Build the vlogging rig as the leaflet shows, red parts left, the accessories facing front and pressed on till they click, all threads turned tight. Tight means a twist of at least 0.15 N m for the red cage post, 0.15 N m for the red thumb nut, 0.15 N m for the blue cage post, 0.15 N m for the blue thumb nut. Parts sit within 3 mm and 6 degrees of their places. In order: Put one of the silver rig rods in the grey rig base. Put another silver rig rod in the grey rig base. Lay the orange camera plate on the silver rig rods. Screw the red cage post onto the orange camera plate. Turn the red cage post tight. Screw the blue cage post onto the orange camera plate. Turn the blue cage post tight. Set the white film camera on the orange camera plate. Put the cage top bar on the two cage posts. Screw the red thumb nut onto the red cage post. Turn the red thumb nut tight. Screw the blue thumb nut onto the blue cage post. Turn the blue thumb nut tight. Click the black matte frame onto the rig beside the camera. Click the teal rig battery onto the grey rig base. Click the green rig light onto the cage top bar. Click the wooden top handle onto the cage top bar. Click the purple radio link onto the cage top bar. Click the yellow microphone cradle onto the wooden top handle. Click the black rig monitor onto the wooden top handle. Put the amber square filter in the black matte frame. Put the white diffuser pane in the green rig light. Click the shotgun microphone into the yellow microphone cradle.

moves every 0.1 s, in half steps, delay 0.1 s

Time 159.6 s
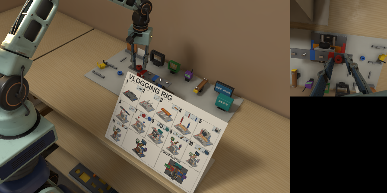C543 R504685498500600500401500515038e440577453

R499500498500386500500
R500500500500382500500e518492480
R500500500500384500500
R498500501500384500500
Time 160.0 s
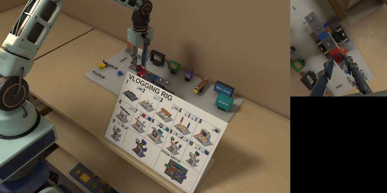C543 R504685498500600501425501433038e444574447

R499502498500384500500
R500502500500384500500
R500502500500384500500
R500502500500410500500
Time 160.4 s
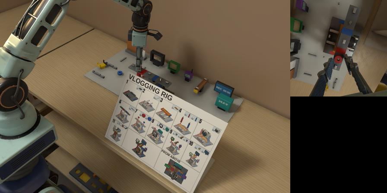C543 R504685498500600501503501400038e450573442

R502500499500456500500
R500500500
hold
hold
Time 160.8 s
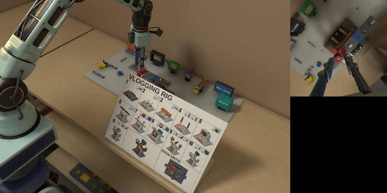C543 R504685498500600501533501406038e453574440

R500500500500500500462
hold
hold
hold
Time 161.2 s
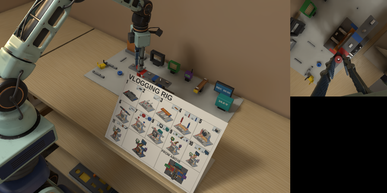C543 R504685498500600501533501406026e453574440

hold
hold
R500500500500528500500e489500509
R500500500500574500500
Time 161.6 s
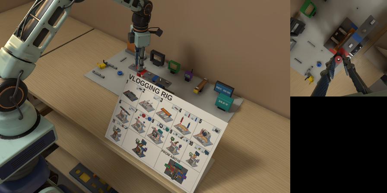C543 R504685498500600501531501405026e453574440

R500500500500606500500
R500500500500614500500
R500500500500616500500
R500500500500618500500e471504526
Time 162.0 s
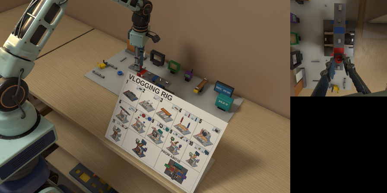C543 R504685498500600501455501411026e448574444

R500498500500618500500
R499498498500616500500
R499498498500616500500
R499498498500618500500
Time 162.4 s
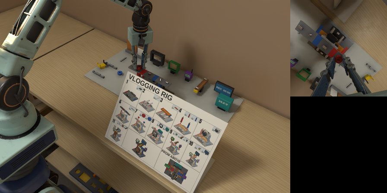C543 R504685498500600501403500478026e443575449

R499498498500616500500e472514528
R499498498500616500500
R499498498498616501500
R499498498498616501500
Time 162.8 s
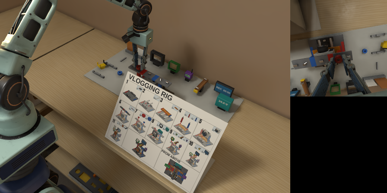C543 R504685498500600500421500562026e437578454

R499498498500616500500
R499498498500616500500
R499498498500616500500e477520525
R497498499500620500500
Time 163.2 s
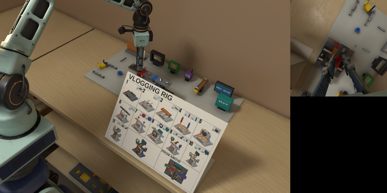C543 R504686498500600500496500600026e434581459

R499498498500618500500
R501498497500618500500
R501498497500618500500e483522522
R499500498500622500500
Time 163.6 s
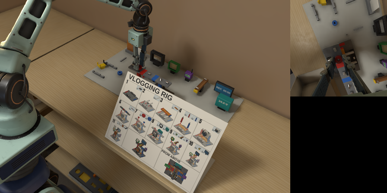C543 R504685498499600500574501567027e430585463

R497500499500618500500
R499500498500620500500e483526519
R500500500499592503500
R498500501501546502500
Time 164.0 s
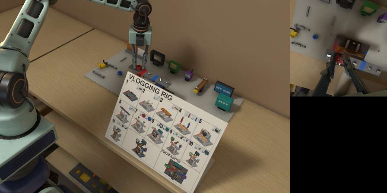C543 R504685498499600501599501487026e426590468

hold
hold
R499500498498502501511
hold
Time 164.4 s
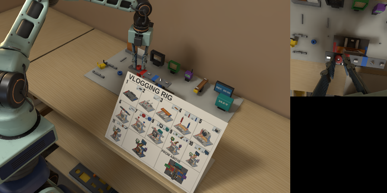C543 R504685498499600501597502476026e425591468

hold
R500500500
R501496502500498500500
R498478504500488500500
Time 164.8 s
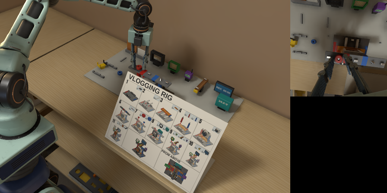C543 R503685498498600501597502476037e425591468

R493462508502474499500
R486468515502454499500
R480488521499438498500
R478502526499430498500e493494500
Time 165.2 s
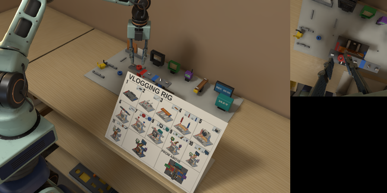C543 R501679500499600501600501502037e424587466

R478506526500426500500e496496500
R478510526500420500500
R477512528500414500500
R473514532500408500500
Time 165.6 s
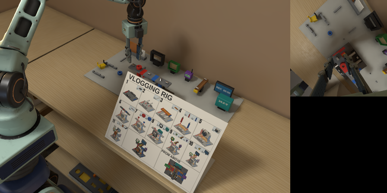C543 R496681506499600501582501557037e423586466

R471516533500406500500
R473514532500406500500e499498498
R474514534502402499500e497500499
R471514533500404500500
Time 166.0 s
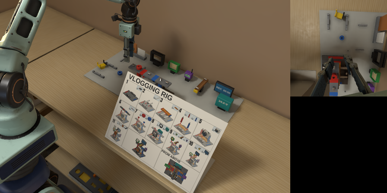C543 R490684513499600500524500597037e424585465

R473514532500406500504
R474516531500406500500
R473524532500406500500
R473542532500410500500
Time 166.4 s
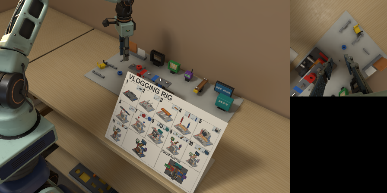C543 R484688520500600500454500589041e425585465

R475560529500416500500
R482578520500436500500
R487586514502458499500e506542522
R493578508502478499500
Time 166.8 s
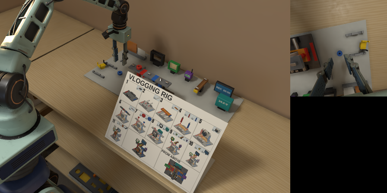C543 R479702526500600499414500551041e428590467

R498562504
R500532500
hold
R499500498500500500500
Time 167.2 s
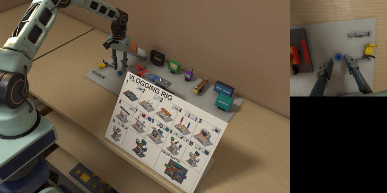C543 R479713527500600500411500546041e429598471

R500500500
hold
R500502500
R500512500
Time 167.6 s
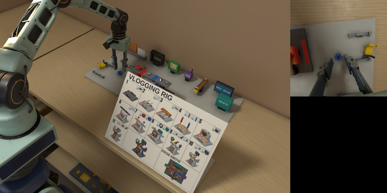C543 R479713527500600500411500546041e429598471

R500522500
R500526500
R500520500
R500512500
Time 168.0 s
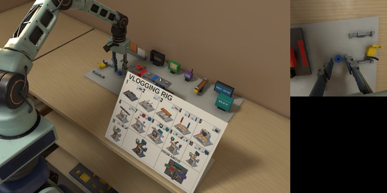C543 R479717527500600500411500546041e429600472

R500506500500500500460
hold
hold
hold
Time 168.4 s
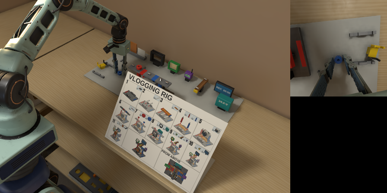C543 R479718527500600500411500546027e430601472

hold
hold
R500494500
R500470500
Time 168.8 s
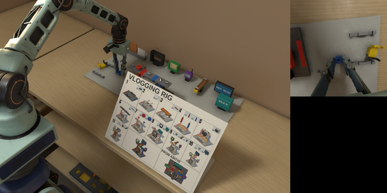C543 R479718527500600500411500546025e430601472

R501442497500498500500
R502420496500496500500
R504410495500494500500
R508406490500488500500
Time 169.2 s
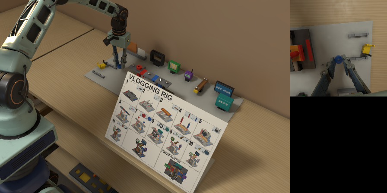C543 R479704526500600500410500544025e428594469

R516408484498480501500
R527410475498468501500e508458470
R537416464498454501500e515458466
R551436449498434501500e530462460
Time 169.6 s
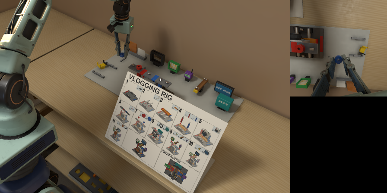C543 R484684522500600500403500526025e429583462

R567456436498416501500
R573480430498408501500
R574496429500404500500
R577504425500402500500
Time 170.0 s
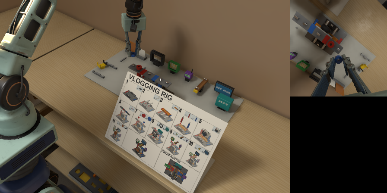C543 R498676508500600500407500463025e437575453

R576502428500406500500
R566502438499416498500
R554502450499430498500e533502474
R545502455499440498500e528502477
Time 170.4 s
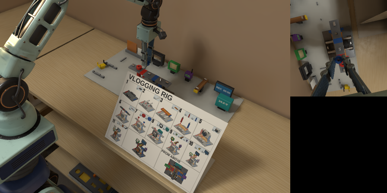C543 R514677493500600500450500413025e449574443

R543504459500444500500e530504476
R543506459500444500500
R541508460500446500500
R535512465500454500500
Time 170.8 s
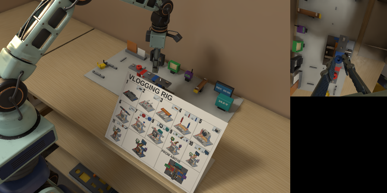C543 R523678484500600500491500400025e456575438

R530516471500462500500
R517514485500480500500
R504506495500494500500
hold
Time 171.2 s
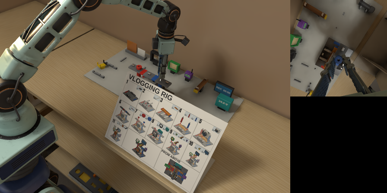C543 R528681479500600500513500401025e461577434

hold
R500506500502500499500
R499512498
R499512498503500501500
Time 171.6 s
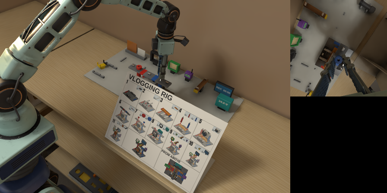C543 R528681479500600501513501401025e461577434

R500508500
R500508500
R500508500
R499512498
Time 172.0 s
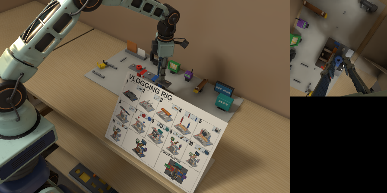C543 R528683479500600502513502401025e462577433

R499518498
hold
hold
R497502499498550501500
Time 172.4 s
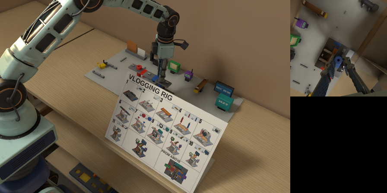C543 R528685479500600502513502401025e462578434

R497502499498598501500
R497500499498616501500e479504531
R499500498499616503500
R499500498501618502500
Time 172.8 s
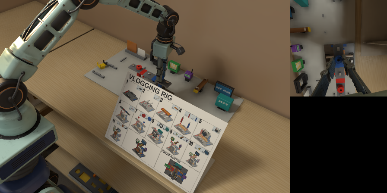C543 R528685480501600501448502415025e459578438

R499500498500618500500
R499500498498616501500e480512533
R499500498499616503500
R499500498498616501500
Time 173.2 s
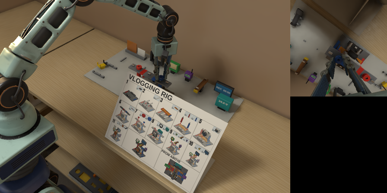C543 R528685480501600501401501487025e456580444

R499500498498616501500
R498500497501616502500
R498500497501616502500e484518528
R498500497499616503500
